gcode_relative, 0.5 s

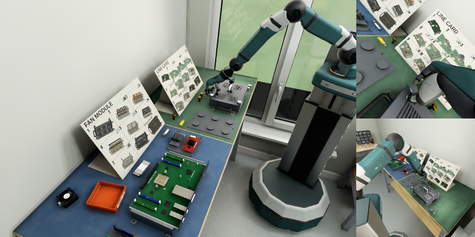R 384 -541 68, 0 0 -100, 49 -87 0, 15, tips 15 26 125, 15 69 125, 7 44 75. Base. Camera 1393 148 832, -57 -54 -62, -69 72 0

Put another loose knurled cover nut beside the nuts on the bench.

G91 G1 X0.0 Y0.0 Z0.0 A0.0 B0.0 C0.0 S0.0
M100 (thumb) 0.1 3.0 -1.7
M100 (index) 0.6 -4.3 -1.3
